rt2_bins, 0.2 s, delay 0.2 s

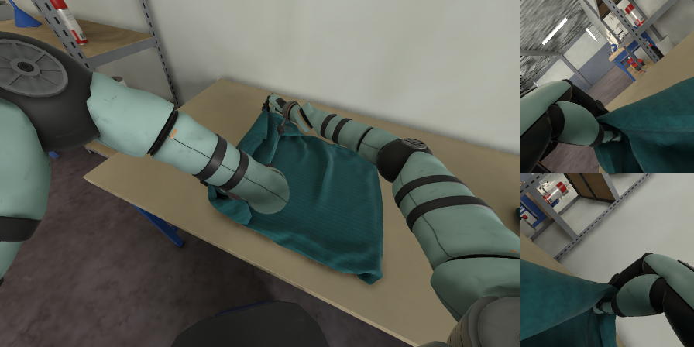R 805 -185 85, 60 29 -75, 67 32 67, 0, tips 13 37 105, 19 44 106, 3 40 106. L 491 42 88, 36 35 -87, -47 -73 -49, 0, tips 13 -37 105, 19 -43 106, 3 -38 105. Base. Head -12 38. Camera 201 -20 465, 60 -16 -78, -20 -98 5

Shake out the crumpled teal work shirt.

0 128 128 128 128 128 128 255 128 128 128 128 128 128 128 128 128 128 128 128 128 128 128 254 128 128 128 128 128 128 128 128 128 128 128 128 128 128
